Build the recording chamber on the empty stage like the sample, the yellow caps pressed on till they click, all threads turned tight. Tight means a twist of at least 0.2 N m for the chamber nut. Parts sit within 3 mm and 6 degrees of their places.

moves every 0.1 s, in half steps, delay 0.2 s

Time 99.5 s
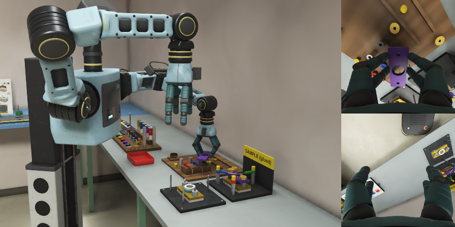C512 R506548472500600500516500599112t519434631i519566631m481566631r481434631e435498444 L539622617501600501593499464035t519526630i519475631m481475631r481526631e484546668

L450492366498454501500
L448492367498454501500e572498430
L451492368498452501500e572494420
L451490368498452501500
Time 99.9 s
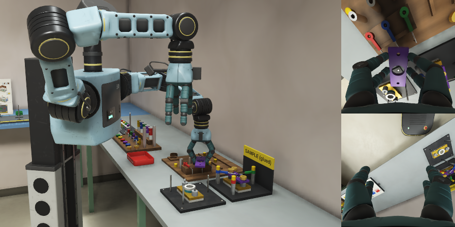C512 R506548472500600500516500599112t519434631i519566631m481566631r481434631e435498444 L531621595501600501599499490035t519526630i519475631m481475631r481526631e494546661

L451490368498452501500
L450492370498454501500
L454494380498458501500
L459498396497462499500
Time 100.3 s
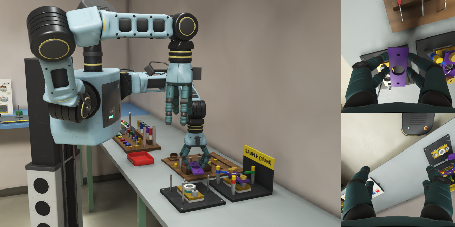C512 R506548472500600500516500599112t519434631i519566631m481566631r481434631e435498444 L524619573501600501598499517035t519526630i519475631m481475631r481526631e506546647

L471510426497474499500
L483520459497484499500
L492518484
hold
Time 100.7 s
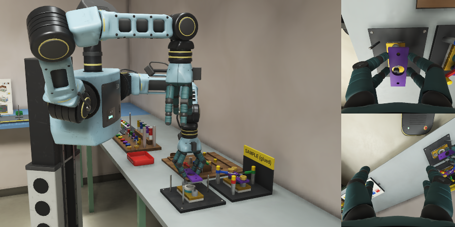C512 R506548471500600500516500599112t519434631i519566631m481566631r481434631e435498444 L518620556501600501593499537035t519526630i519475631m481475631r481526631e513547631

hold
hold
hold
hold
hold
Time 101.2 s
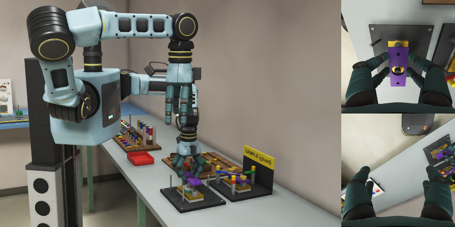C512 R506548472500600500516500599112t519434631i519566631m481566631r481434631e435498444 L517622555500600500592500538035t519526630i519475631m481475631r481526631e514549629

L500500504
hold
hold
hold
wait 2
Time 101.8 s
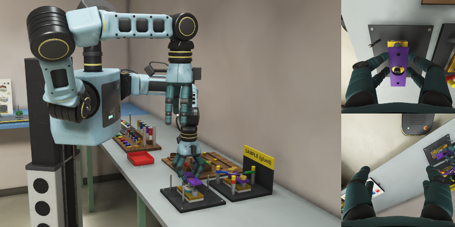C512 R506548472500600500516500599112t519434631i519566631m481566631r481434631e435498444 L517622555500600500592500538035t519526630i519475631m481475631r481526631e514549629

hold
hold
L495506503
L493510504497498499500
L493510504
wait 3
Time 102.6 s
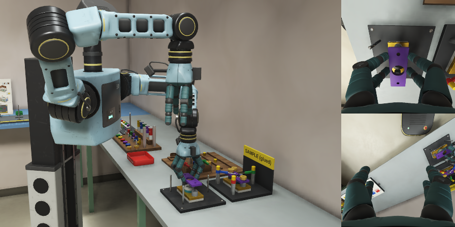C512 R506548472500600500516500599112t519434631i519566631m481566631r481434631e435498444 L517623555501600499592500539035t519526630i519475631m481475631r481526631e514550630

L497504499
L497508499500502500500
L497510499
L498510501
L499514503
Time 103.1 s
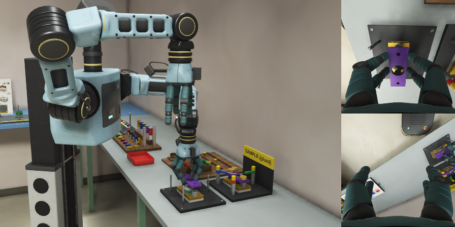C512 R506548472500600500516500599112t519434631i519566631m481566631r481434631e435498444 L516624555500600499592500539035t519526630i519475631m481475631r481526631e514550630

L499520503
L498520501
L498516501
hold
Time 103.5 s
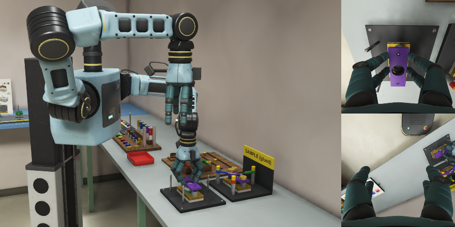C512 R506548472500600500516500599112t519434631i519566631m481566631r481434631e435498444 L517627555500600499592500538035t519526630i519475631m481475631r481526631e514551630

L498504501
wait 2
Lt500496499i500508498m500508498r500491498
Lt500499500i500499500m500499500r500500501
Lt500502500i500498500m500498500r500502500
hold
L499488503
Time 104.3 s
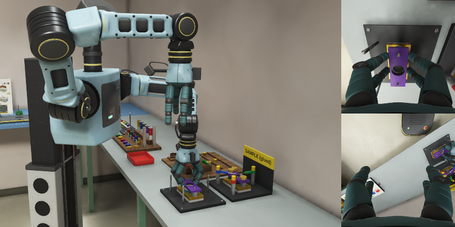C512 R506548472500600500516500599112t519434631i519566631m481566631r481434631e435498444 L517629555500600499592500538037t519527630i519474631m481474631r481527631e514552629

L502468506e499480510
L513454527497500499500e492472531
L528454558i500499500m500499500e481466562
L545468592497502499500r500501500
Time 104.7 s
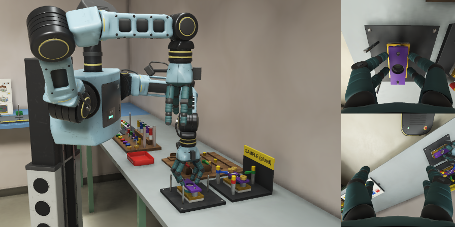C512 R506548472500600500516500599112t519434631i519566631m481566631r481434631e435498444 L517626556500600499592500538039t519528630i519473631m481473631r481528631e514552630

L555486615497504499500
L564500625496504498500t500501500i500499500m500499500
L571510625496504498500t500501501
L581512622496502498500
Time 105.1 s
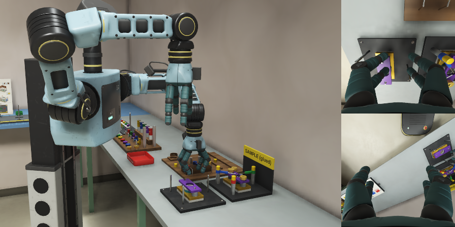C512 R506548472500600500516500599112t519434631i519566631m481566631r481434631e435499444 L524621570501600497593500537040t519528630i519472631m481472631r481528631e509547642

L588512615496502498500
L599512605496502498500e471498533
L608512597498504497500
L616512587498504497500
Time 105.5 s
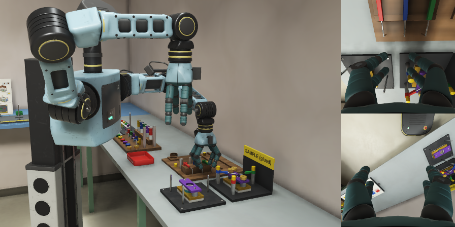C512 R506548472500600500516500599112t519434631i519566631m481566631r481434631e435499444 L538623590502600494593501536041t519529631i519472631m481471631r481529631e499548656

L622512579498504497500
L621512570498502497500
L613512561498502497500
L590516547498502497500
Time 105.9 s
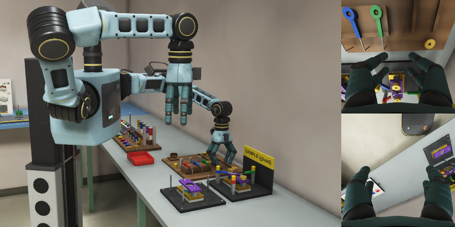C512 R506548472500600500516500599112t519434631i519566631m481566631r481434631e435498444 L557625605502600491594501533041t519529631i519471631m481471631r481529631e498548656

L557524530
L529524512
hold
L502506499
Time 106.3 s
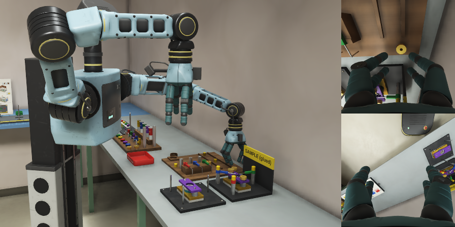C512 R506548472500600500516500599112t519434631i519566631m481566631r481434631e435498444 L572629613502599490595501532041t519529631i519471631m481471631r481529631e503551650

hold
hold
hold
hold
hold
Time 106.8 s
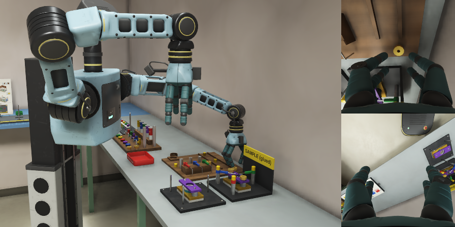C512 R506548472500600500516500599112t519434631i519566631m481566631r481434631e435498444 L573630613503599490595500532041t519529631i519471631m481471631r481529631e504552649

L498498497
hold
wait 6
L498508501
L499520503
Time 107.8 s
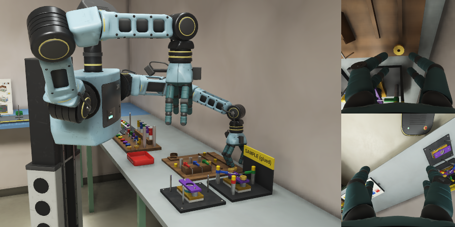C512 R506548472500600500516500599112t519434631i519566631m481566631r481434631e435498444 L573630613503599490595500532041t519529631i519471631m481471631r481529631e504552649

L499526503
L499526503
L498522501
L498518501
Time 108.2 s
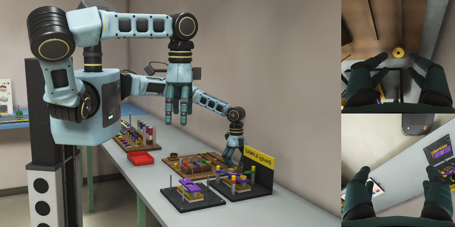C512 R506548472500600500516500599112t519434631i519566631m481566631r481434631e435498444 L573633613503599490595500532041t519529631i519471631m481471631r481529631e505553648

hold
hold
hold
hold
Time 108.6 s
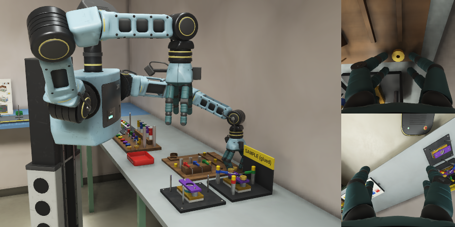C512 R506548472500600500516500599112t519434631i519566631m481566631r481434631e435498444 L573636613503599490595500532041t519529631i519471631m481471631r481529631e505555647

Lt500488500i500511500m500511500r500489500
hold
Lt500488500i500511500m500512500r500489500
L497500499i500504500m500505500r500496500
Lt500500499i500499500m500505500r500496500
Lt500496498i500504498m500503499r500498499
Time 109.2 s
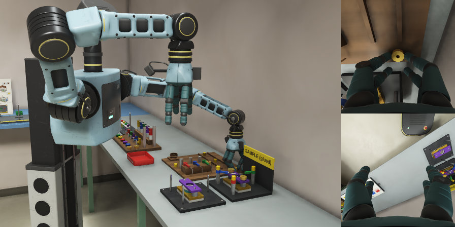C512 R506548472500600500516500599112t519434631i519566631m481566631r481434631e435498444 L573636613503599490595500532023t519519631i519480631m481481631r481519631e505555647

Lt500492497i500512496m500510497r500490497
Lt500487496i500520493m500515493r500484494
L498494501t500486495i500521492m500516493r500484493
L498488501i500521492
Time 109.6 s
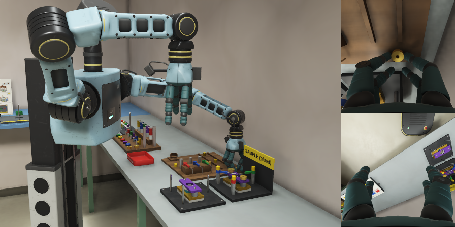C512 R506548472500600500516500599112t519434631i519566631m481566631r481434631e435498444 L573637613503599490595500532021t519517631i519480631m481486630r481515630e505555647

L497474499m500507497r500493497
L497460499
L495440496
L492418495500498500500
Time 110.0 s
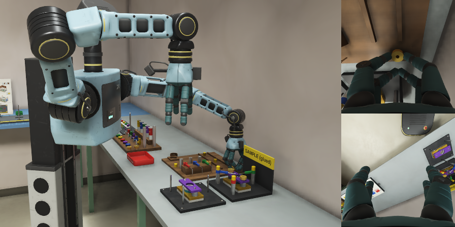C512 R506548472500600500516500599112t519434631i519566631m481566631r481434631e435498444 L573635613503599490595500532019t519516631i519481631m481494627r481506627e505554648

L485402488
L477394479500496500500e490454521
L465396468500494500500
L454402454498492501500
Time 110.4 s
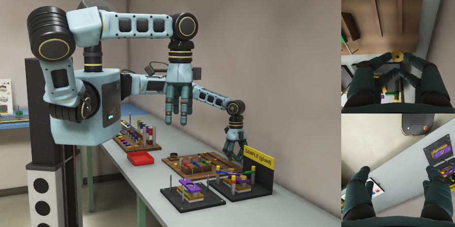C512 R506548472500600500516500599112t519434631i519566631m481566631r481434631e435498444 L572623612504599490594500533019t519516631i519481631m481494627r481506627e503550651

L438414440498490501500
L425430427498488501500
L413448416501488502500
L406468409501486502500
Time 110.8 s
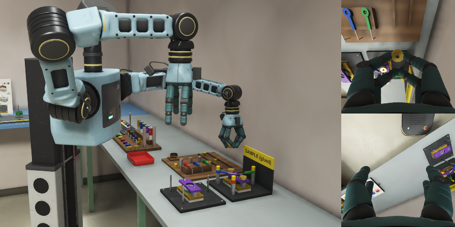C512 R506548472500600500516500599112t519434631i519566631m481566631r481434631e435499444 L565607606504599490593500537019t519516631i519481631m481494627r481506627e500543655

L402484403499486503500
L401496402498484501500
L401502402498484501500e520490475
L400504403498484501500e527488464
